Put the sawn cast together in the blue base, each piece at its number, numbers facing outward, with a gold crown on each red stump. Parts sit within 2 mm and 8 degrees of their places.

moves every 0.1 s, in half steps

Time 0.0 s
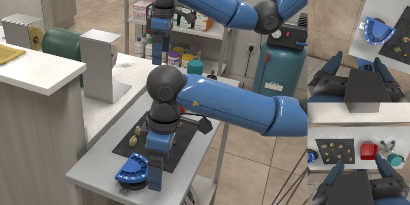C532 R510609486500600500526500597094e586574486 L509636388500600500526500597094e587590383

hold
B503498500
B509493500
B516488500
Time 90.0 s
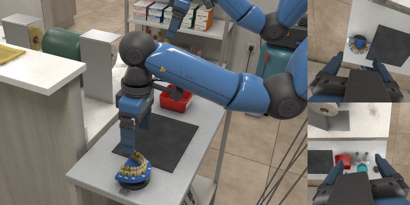C532 R521603527476597507525500597094e602588505 L494625404500600500535500594094e571587395

hold
hold
hold
hold
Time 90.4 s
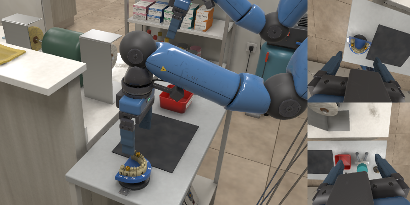C532 R522603527476597507525500597094e602588505 L494625404500600500535500594094e571587395

hold
hold
hold
hold
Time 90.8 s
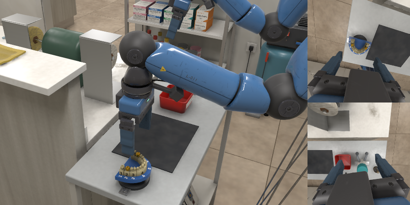C532 R521603527476597507525500597094e602588505 L494625404500600500535500594094e571587395

hold
hold
hold
hold
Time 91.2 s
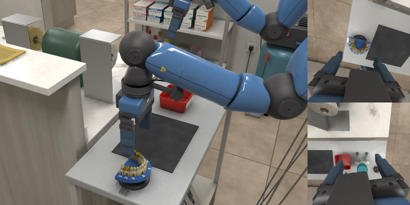C532 R522603527476597507525500597094e602588505 L494625404500600500535500594094e571587395

done
